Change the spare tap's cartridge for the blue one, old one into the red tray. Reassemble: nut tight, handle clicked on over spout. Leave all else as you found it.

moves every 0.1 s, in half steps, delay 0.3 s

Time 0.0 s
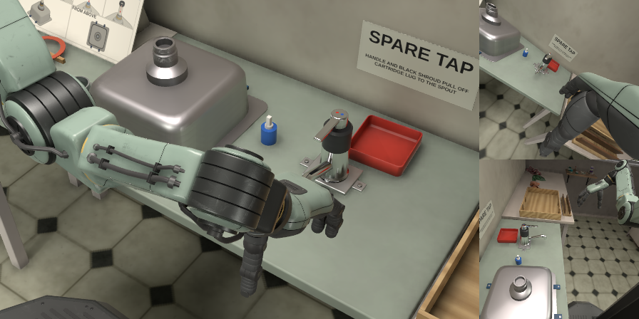C544 R512679391500600500559500580115t519487648i527625649m505626650r484626645e437646419

hold
R500498500
Re504508498
Re504518495
Re504524495
Re506522495
R500500500e504518495
Re503510496
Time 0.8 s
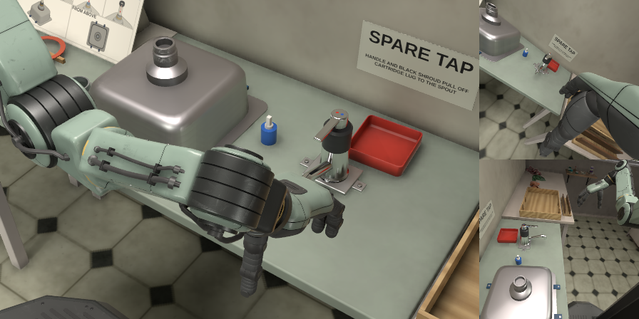C544 R512679391500600500559500580115t519487648i527625649m505626650r484626645e438650418

hold
hold
hold
hold
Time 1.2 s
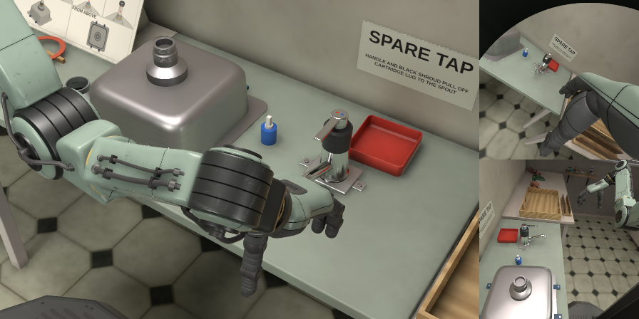C544 R512679391500600500559500580115t519487648i527625649m505626650r484626645e438652417

hold
Ri501500500r500494501
Ri502500500m501500500r500468498
Ri503500500m502500500r501430472
Rm503500500r503432442
Rr506462442
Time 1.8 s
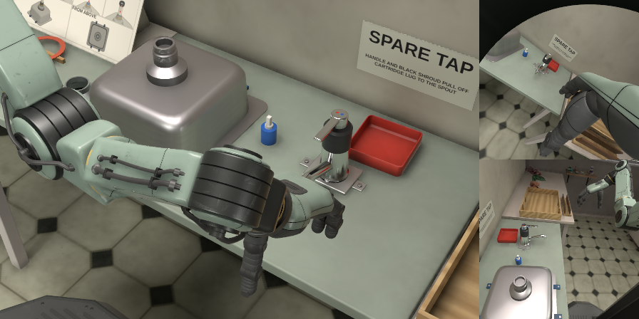C544 R512679391500600500559500580115t519487648i528625649m505626650r484622646e439652417

Rr503493465
Rr499499487
Rr500499495
R503502510500504500500t500503501i500495501m500497500
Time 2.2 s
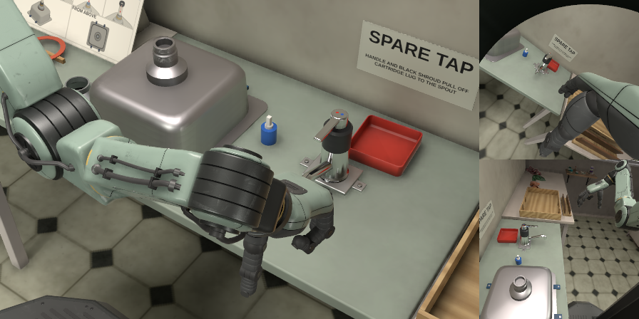C544 R512679391500600500559500580115t519487647i530625649m508626650r487549588e439652417

R509504536500512500500t500506501i500491501m500494500
R519506562500522500500t500509501i500489500m500491500
R525510584500530500500t500510500i500490500m500490500
R528512594500534500500t500510500i500490500m500489500
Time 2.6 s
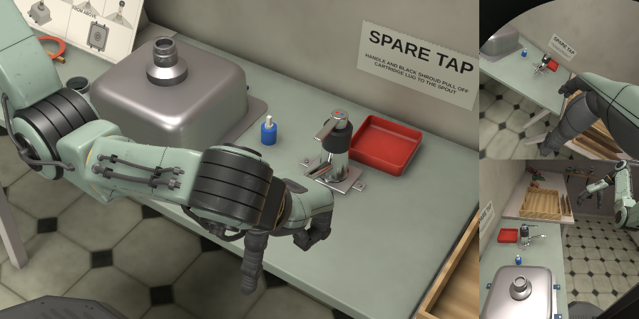C544 R513679394500600500563500578112t520490648i530620650m508623650r487548580e438654420

R528512598500534500500t500510500i500490500m500489500
R530512597500534500500t500511500i500490500m500489500
R529512595499536498500t500505500i500496500m500495500
R529512595501536497500t500504500i500497500m500495500
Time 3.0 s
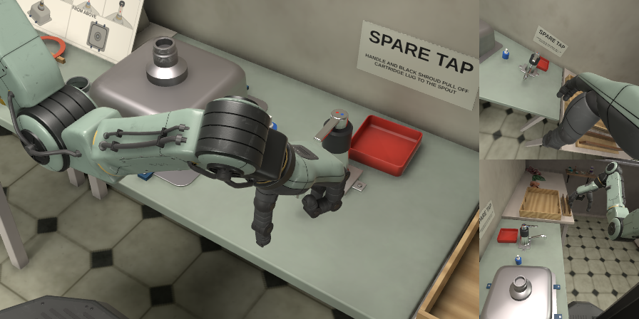C544 R519682413499600500580501560086t520503649i530606650m508609650r487548580e434663434

R528512598502534499500t500504500m500496500
R530510597500534500500t500499500i501500500m500499500
R529512595500534500500t500507500i500496500m500497500r500500498
R529512595501534497500t499500500i500499500m500499500r500500499
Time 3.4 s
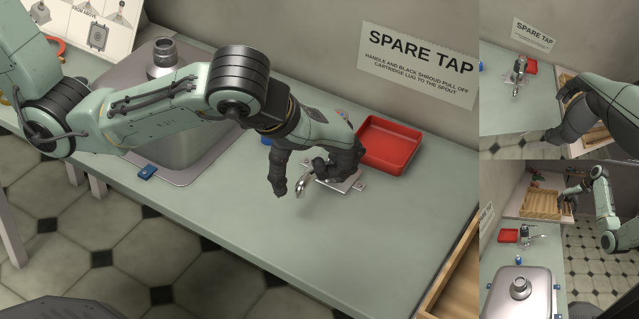C544 R525684435500600500593500536072t520510649i530600650m508602650r487548580e430668447

R530510597501534497500t500503500i500499500m500498500
R530510597500536500500t500499500i500502500r500500501
R529512595500536500500i500501500
R529512595499534498500
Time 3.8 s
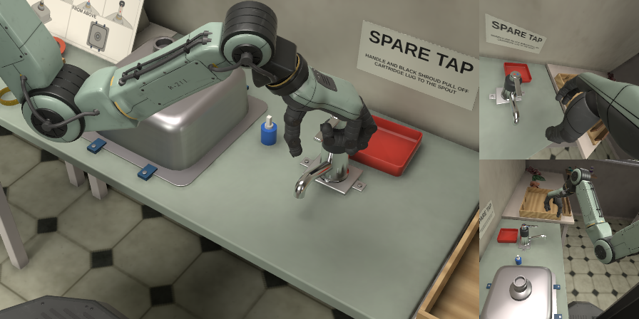C544 R532687456500600500599500510068t519512649i530599650m508600650r487548579e428671459

R529512595499534498500
R528510589502532499500
R521508572502526499500
R513504547499516498500m500501500
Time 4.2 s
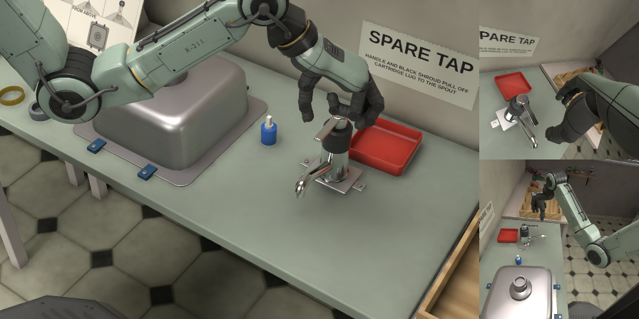C544 R538689474499600499599500487068t519512649i530599650m508599650r487548580e430670466

R506502520
R502498504502502499500
R499498498
hold
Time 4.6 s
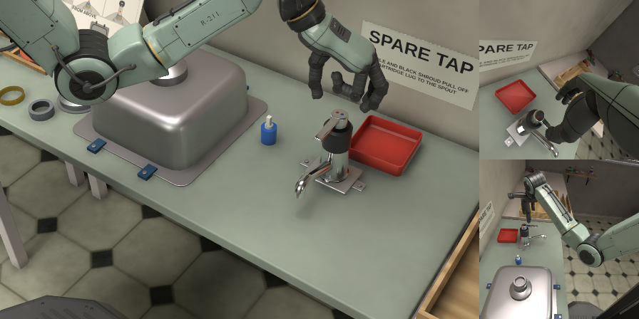C544 R542691488500600499595500470068t519512649i530599650m508600650r487548580e435667475

hold
hold
hold
hold
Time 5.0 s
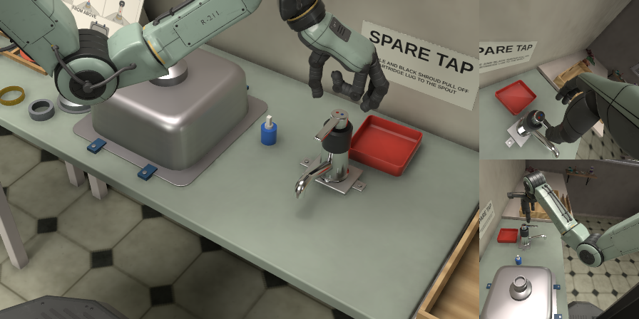C544 R542691488500600500595500470068t519512649i530599650m508600650r487548580e435667475

hold
R501516515500502500500t500503500i500498500m500497500
R504534529500504500500t500505500i500495500m500495500
R503554528500506500500m500495500
R502568517500508500500t500504500i500495500m500495500
R499560507t500504500i500495500m500495500
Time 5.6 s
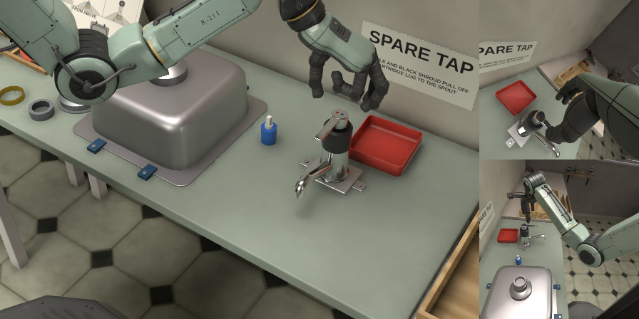C544 R542693490500600500595500469066t519513649i530599650m508599650r487548580e434667476

R498542501t500504500i500495500m500495500
R497522499t500504500i500495500m500495500
Rt500504500i500495500m500495500
Rt500504500i500495500m500495500
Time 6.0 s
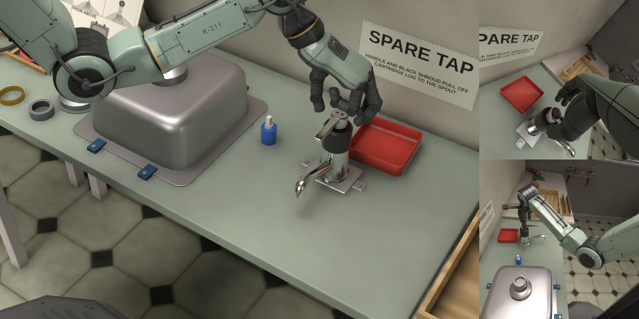C544 R543705493500600500594500465056t520518649i530593650m508593650r487548580e433668477

Rt500504500i500494500m500495500
Rt500504500i500495500m500495500
Rt500505500i500494500m500495500
Rt500505500i500494500m500495500
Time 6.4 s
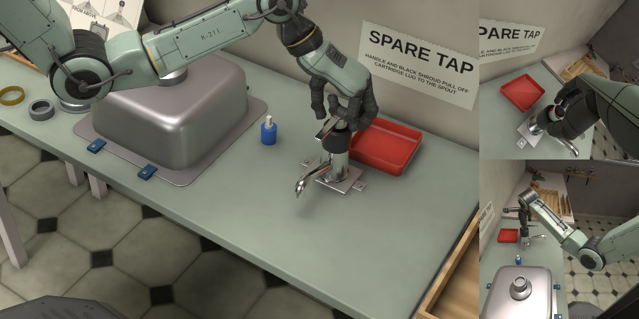C544 R543708493500600500594500465044t520523649i530586650m508587650r487548580e432668477

Rt500505500i500494500m500495500
Rt500505500i500494500m500495500
Rt500505500i500500499m500495500
Rt500501500i500497500m500499500
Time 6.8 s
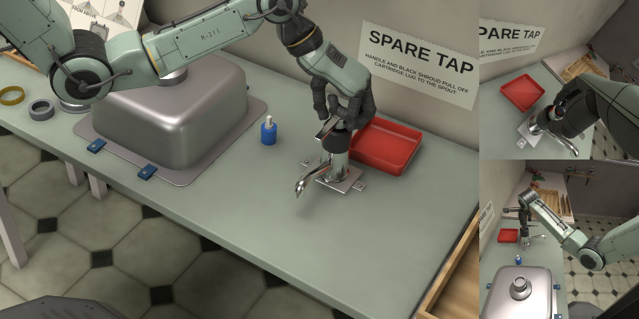C544 R543708493500600500594500465031t520529649i531579650m508579650r487548580e432668477

Rt501514496i499491497m500494497r500500498
Rt502528491i498483495m499488494r500500496
Rm499487494
Rt502527491i497484495m499487495r500500496
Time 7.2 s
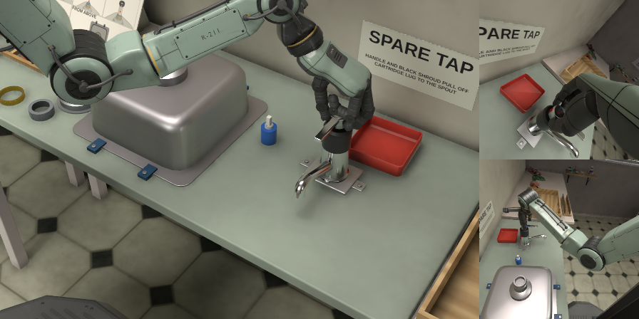C544 R543707493500600500594500465027t520531649i531578650m508577651r487548580e432668477

R500498500r500500497
Rr500500497
Rm500488495r500501497
hold
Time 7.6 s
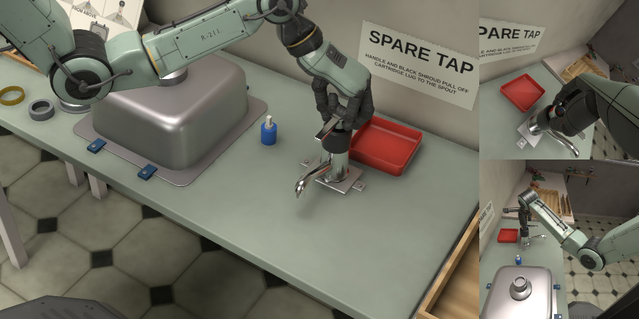C544 R543708493500600500594500465023t520534648i531576650m507575649r487548575e432668477

Rr500501497
R500496500
R500492500r500501497
R500488500
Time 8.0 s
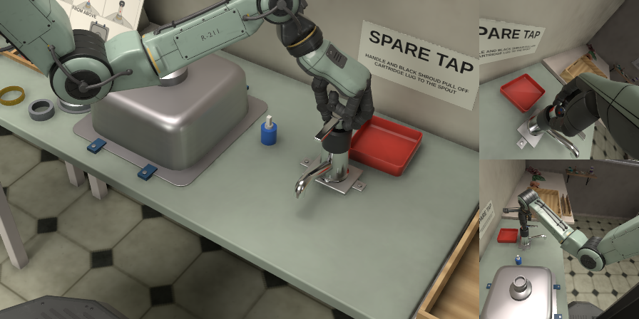C544 R543708493500600500594500465023t520534648i531576650m507575649r487549572e432668477

R500486500t503530490i498482494m500486494r500501498
R500490500t503528490r500502499
R500492500t503526492i498484495m500488495
R500492500i497484495
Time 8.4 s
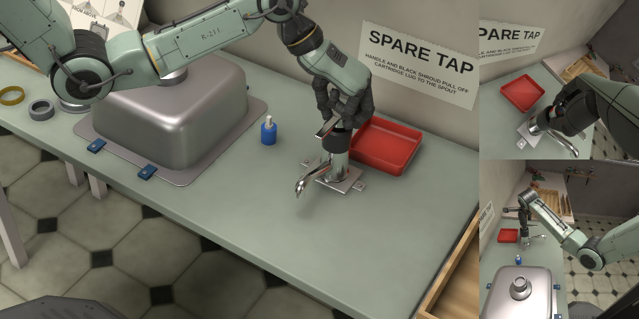C544 R543707493500600500594500465023t520534648i531576650m507575649r487550569e432668477

R500490500
R501476497
R503468487
R514492457503500496500
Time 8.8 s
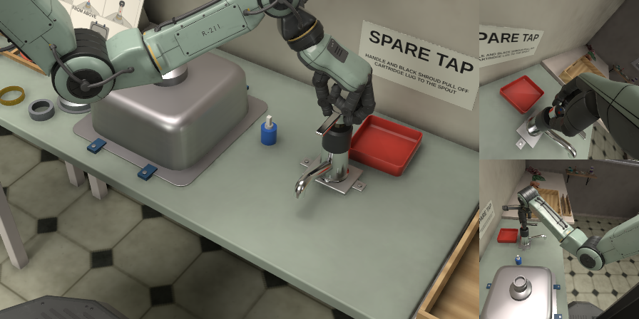C544 R543704493500600500594500465023t520534648i532576650m508575649r487552568e432668477

R526524424504502491500
R529550411506502490500t503528490i497483494m500487494
R528564414508502489500t504532488i497481493m499485493
R527574421508502489500t504536486i496479492m499483492
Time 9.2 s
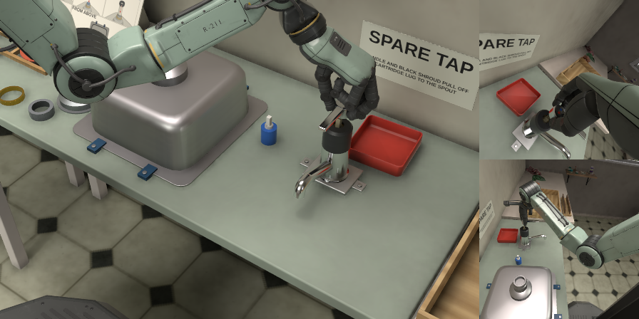C544 R545702487502600501594499465023t520534648i531576650m508575649r487552568e433668473

R523578427505502488500t505537485i496478492
R520586434505502488500
R517590442506502490500
R512588458504502491500
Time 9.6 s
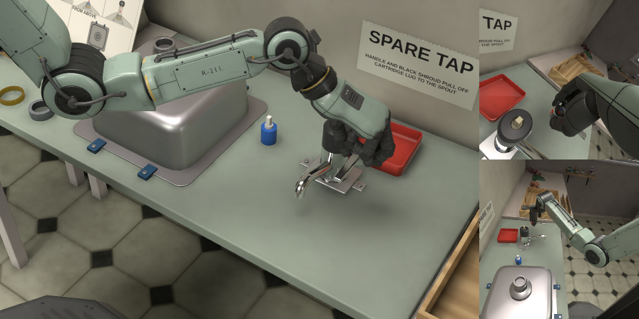C544 R551714471508599506593495464022t520534648i532576650m507575649r487552568e431669468

R506582477504502491500
R500560491
R499536498
R500516500499500498500
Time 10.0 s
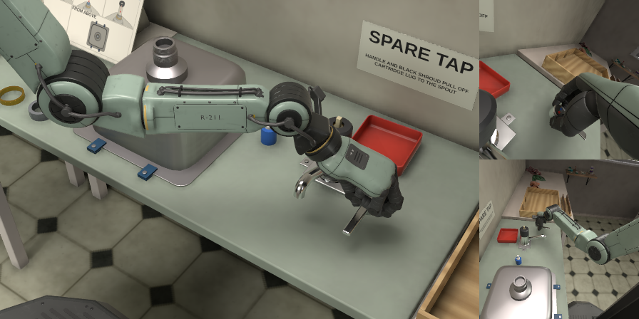C544 R555732459515598510592490462022t520535648i531576650m507575649r487552568e432669463

Rt503530489i496481493m500486494r500500499
Rt503525492i497483494m500488495
Rt503529490i497481493m500486494
Rt502524493i498485495m500489496
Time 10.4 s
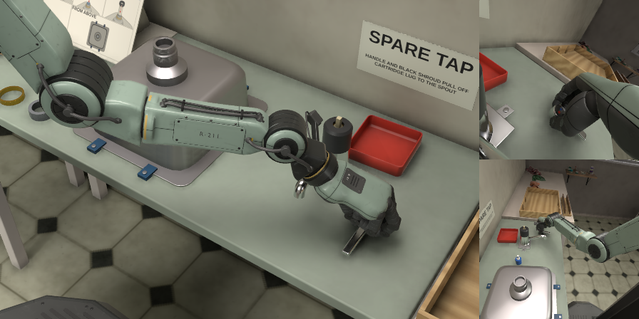C544 R556741457517598511592488462022t520535648i532576650m507575649r487552568e433668462

R498502501t501508498i499495499m500496499
Rt500500499i499501500m499500500
Rt500499500i499501500m500501500
Ri499501500
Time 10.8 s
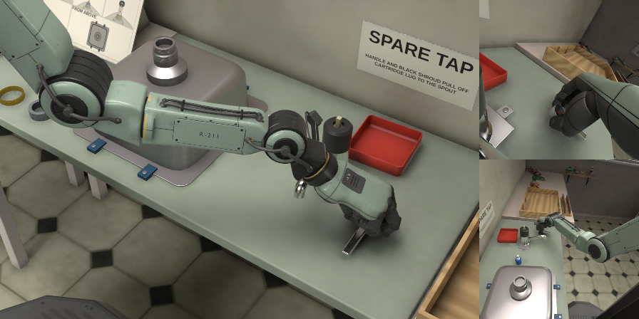C544 R556741457517598511592488462022t520534648i532576650m508575649r487552567e433668462

R500500500t500499500m500500499
Rt500497500i500502499m500502499
Rt500493500i500507499m500507499r500498504
R500496500t499489501i500511499m501512500r500498506
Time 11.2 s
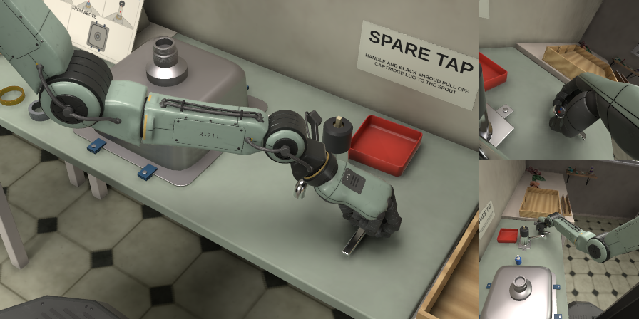C544 R556741457517598511592488462026t520533648i531579651m508578650r487552567e433668462

R498472501t499485501i500512500m501512501r500499506
R498442505t499487500i500510500m500511500r500499507
R493420522497500504500t500490500i500509500m500509500r500499506
R487412540495500507500t500493500i500508500m500509500r500498505
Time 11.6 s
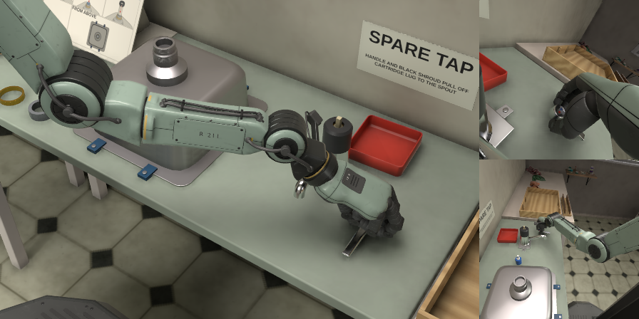C544 R555741457517598511592488462038t520527648i531585650m508584649r487550570e433669462

R483412558494498510500t500497500r500499503
R478416572493498513500m500503500
R475422578493500513500
R472428582493500513500
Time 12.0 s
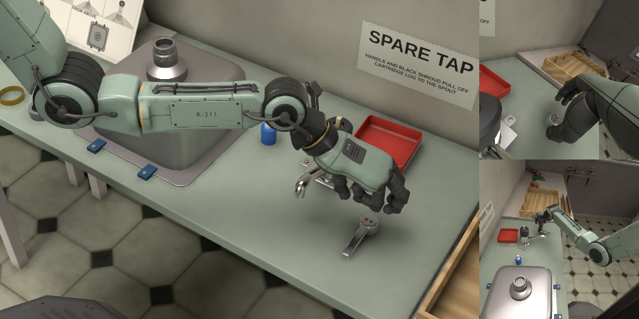C544 R553723463515599509592490462067t519512649i531599650m508599650r487549578e429670465

R471440589493498513500
R470458590495498512500
R477510570496500509500
R488556542496500506500
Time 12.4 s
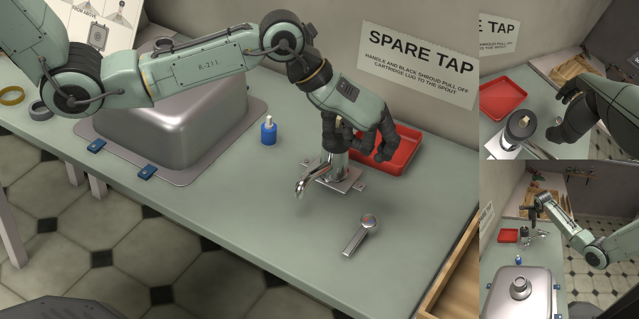C544 R548708478507600504593495463069t519512648i531600650m508600650r487548579e430669471

R494566519498500505500
R499552507
R500528500
hold
